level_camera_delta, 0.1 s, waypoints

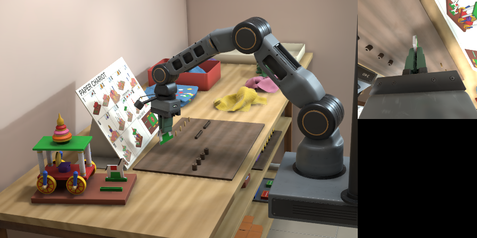R -82 727 1873, -6 99 -9, -67 3 74, 4. Base. Camera 815, -2 35 94, 100 5 0

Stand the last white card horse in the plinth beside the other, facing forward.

R442500416505532502501 B500500500
